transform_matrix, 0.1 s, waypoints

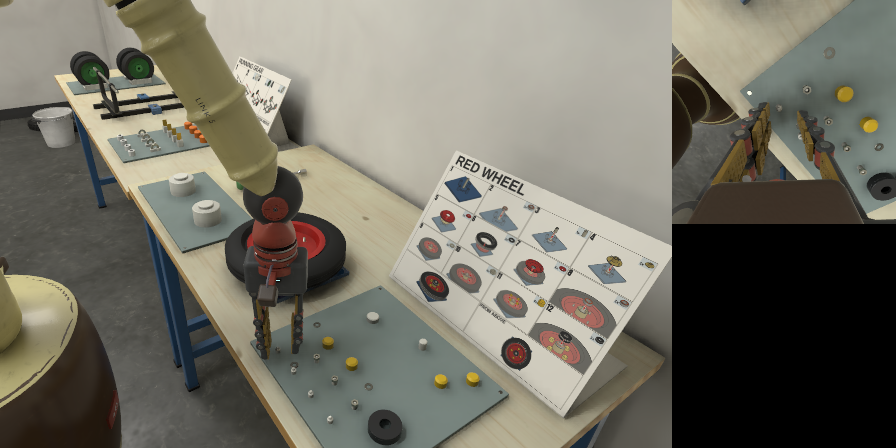R 493 -3 35, 0 0 -100, 98 -19 0, 36. Base. Camera 461 -579 612, 18 84 -52, 98 -19 3
matrix: 0.187 0.982 0.001 0.493 0.982 -0.187 -0.002 -0.003 -0.001 0.001 -1.000 0.035; gripper: 0.036
base: 0.000 0.000 0.000

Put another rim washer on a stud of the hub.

matrix: 0.187 0.982 0.001 0.493 0.982 -0.187 -0.001 -0.003 -0.001 0.001 -1.000 0.023
